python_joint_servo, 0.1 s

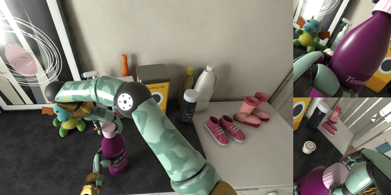R joints 124 9 35 60 134 109 -19, 409 -208 300, 0 0 -100, -72 -70 0, 38, tips 11 14 104, 18 65 105, 3 63 105. L joints 77 -14 41 65 -43 41 55, 409 -209 151, -9 -96 -26, -100 9 1, 59, tips 12 -7 105, 17 -80 107, 3 -77 106. Torso joints 841. Camera 114 -65 716, 50 -56 -67, -75 -67 0
right.servo_j([2.165, 0.155, 0.612, 1.048, 2.333, 1.909, -0.330])
right.gripper.move(0.038)
right.move_thumb(0.011, 0.014, 0.104)
right.move_index(0.018, 0.065, 0.105)
right.move_middle(0.003, 0.063, 0.105)
left.servo_j([1.341, -0.248, 0.709, 1.135, -0.759, 0.709, 0.967])
left.gripper.move(0.059)
left.move_thumb(0.012, -0.007, 0.105)
left.move_index(0.017, -0.080, 0.107)
left.move_middle(0.003, -0.077, 0.106)
torso.move(0.841)

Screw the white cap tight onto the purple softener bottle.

right.servo_j([2.135, 0.153, 0.604, 0.975, 2.375, 1.948, -0.275])
right.gripper.move(0.023)
right.move_thumb(0.023, 0.040, 0.097)
right.move_index(0.016, 0.048, 0.101)
right.move_middle(0.003, 0.055, 0.103)
left.servo_j([1.339, -0.252, 0.709, 1.138, -0.734, 0.719, 0.946])
left.gripper.move(0.044)
left.move_thumb(0.014, -0.029, 0.103)
left.move_index(0.017, -0.074, 0.108)
left.move_middle(0.003, -0.066, 0.104)
